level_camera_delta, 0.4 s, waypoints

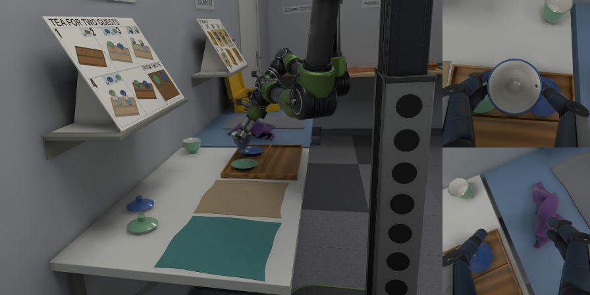R 121 329 1681, -46 83 32, 57 -1 82, 101, tips 0 -60 146, 12 59 147, -12 59 147. L 51 401 1452, -51 85 13, 25 1 97, 68, tips 0 42 145, 12 -44 147, -12 -43 147. Base. Camera 511, -2 29 96, 100 7 0

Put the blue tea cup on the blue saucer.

R500500500500500500501t500499500i500500500m500501500 L540524568501500500485t500489499i500509499m500511499 B500500500
